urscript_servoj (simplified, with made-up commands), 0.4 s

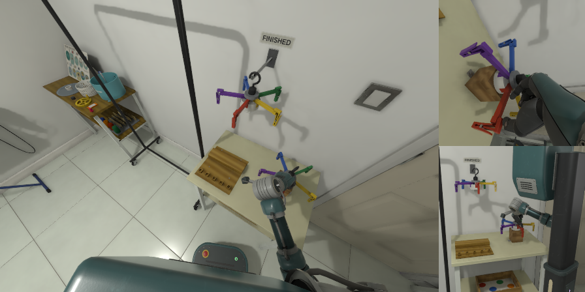R joints -8 13 -17 120 -37 -92 28, 397 -241 153, -13 -47 -87, 92 -38 7, 23, tips 11 21 124, 15 74 125, 6 43 74, -10 40 66, -22 39 60. Torso joints 841. Base. Camera 124 8 789, 60 8 -80, 13 -99 0
servoj([-0.1378, 0.2268, -0.3040, 2.0896, -0.6427, -1.6007, 0.4806])
rq_move(194)
set_thumb([0.011, 0.021, 0.124])
set_index([0.015, 0.074, 0.125])
set_middle([0.006, 0.043, 0.074])
set_ring([-0.010, 0.040, 0.066])
set_little([-0.022, 0.039, 0.060])
set_torso([0.841])
set_base([0.000, 0.000, 0.0000])

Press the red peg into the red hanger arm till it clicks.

servoj([-0.1483, 0.2390, -0.3117, 2.0507, -0.6397, -1.5663, 0.5228])
set_thumb([0.019, 0.021, 0.125])
set_middle([0.006, 0.044, 0.074])
set_little([-0.021, 0.039, 0.060])
set_base([0.000, 0.000, -0.0002])
